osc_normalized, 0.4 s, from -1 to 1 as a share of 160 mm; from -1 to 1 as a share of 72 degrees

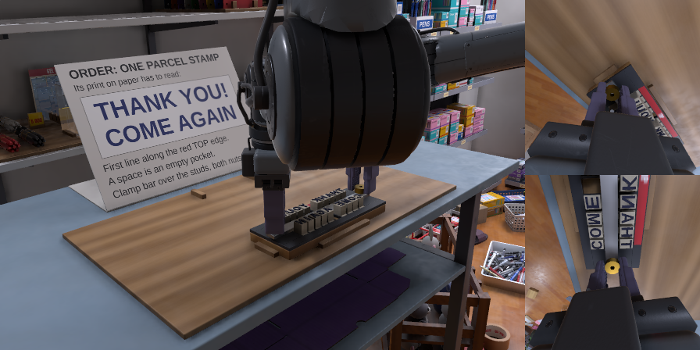R 225 -120 854, 0 -1 -100, 99 12 0, 22. L 232 96 854, 0 0 -100, 65 -76 0, 22. Base. Camera -245 574 1177, 68 -65 -34, -70 -72 -3

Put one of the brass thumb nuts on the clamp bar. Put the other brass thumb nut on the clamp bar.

[-0.003, 0.001, -0.001, 0.001, 0.002, -0.718, 0.99, 0.002, 0.000, -0.001, 0.001, -0.001, -0.713, 0.99, 0.000, 0.000, 0.000]
